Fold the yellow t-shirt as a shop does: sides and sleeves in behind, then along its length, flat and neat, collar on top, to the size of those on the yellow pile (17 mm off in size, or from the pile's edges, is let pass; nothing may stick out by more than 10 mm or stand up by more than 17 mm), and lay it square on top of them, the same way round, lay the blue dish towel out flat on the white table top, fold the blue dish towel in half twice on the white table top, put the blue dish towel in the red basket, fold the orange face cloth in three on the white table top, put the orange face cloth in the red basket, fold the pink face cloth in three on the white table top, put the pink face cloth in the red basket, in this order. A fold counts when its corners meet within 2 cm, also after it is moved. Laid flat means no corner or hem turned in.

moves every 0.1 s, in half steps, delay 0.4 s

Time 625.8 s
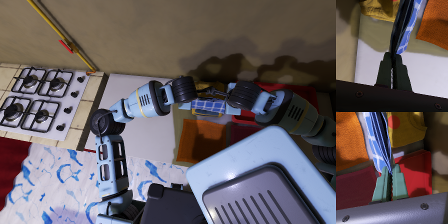C569 R550658319505594534513466593005e611624262 L507658325505594534486534407005e432632290

B502497500
B501498500
hold
B500499500
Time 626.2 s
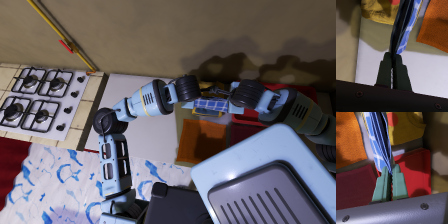C569 R553659320505594534513466593005e614624263 L509659326505594534486534407005e435632290

hold
hold
hold
hold
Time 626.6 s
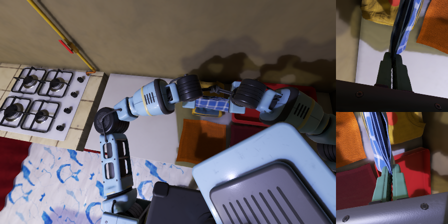C569 R553659320505594534513466593005e615624263 L510659326505594534486534407005e436632291

hold
hold
hold
hold
